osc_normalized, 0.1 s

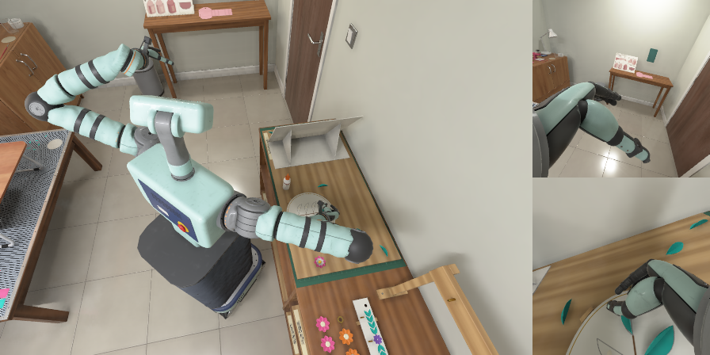R 427 -386 54, 72 48 -50, 40 -88 -26, 7, tips 13 25 104, 13 53 105, 5 37 62. L 329 386 540, 80 -17 -57, -21 -98 0, 81, tips 13 10 103, 18 -89 104, 3 -89 105. Base. Camera -171 -441 1065, 45 31 -83, 59 -81 1

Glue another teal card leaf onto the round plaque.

[0.031, 0.013, 0.011, 0.002, 0.017, -0.114, 0.82, 0.000, 0.000, 0.000, 0.000, 0.000, 0.000, 0.000, 0.000, 0.000, 0.000, 0.000, 0.000, 0.000, 0.000, 0.000, -1.00, 0.000, 0.000, 0.000, 0.000, 0.000, 0.000, 0.000, 0.000, 0.000, 0.000, 0.000, 0.000]
